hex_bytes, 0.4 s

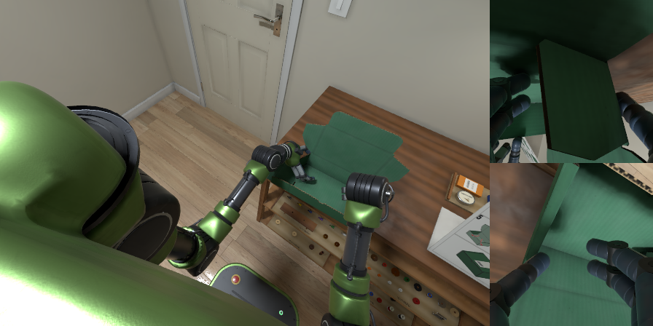R 365 661 302, 5 93 37, -100 4 5, 36, tips 0 -30 147, 12 23 146, -12 23 146. L 256 717 444, 75 65 -8, 24 -16 96, 79, tips 0 49 145, 12 -47 146, -12 -48 147. Base. Head 33 57. Camera 1550, 0 84 54, 100 0 0

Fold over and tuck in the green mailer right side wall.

7338AE8A960A9312BCBB780088C7E68008008008008008007FE8028088008008005E6800800800800800800800800800800800800800800
